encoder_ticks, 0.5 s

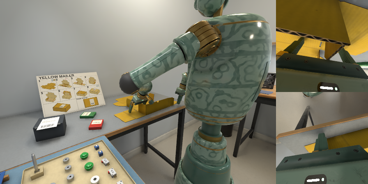R joints 53 49 -98 137 60 -99 136, 265 -160 35, 22 6 -97, 19 98 10, 0. L joints 56 34 -87 103 54 -80 90, 465 118 18, 44 -9 -90, 19 98 0, 110. Torso joints 418. Base. Camera -108 780 374, 62 -74 -25, -77 -64 -1
2647,2601,929,3604,2728,923,3595,0,2687,2438,1058,3221,2658,1137,3072,110,418,0,0,2048

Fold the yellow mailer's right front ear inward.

2670,2619,986,3507,2731,1118,3424,0,2675,2437,1052,3212,2636,1153,3072,110,417,0,0,2048
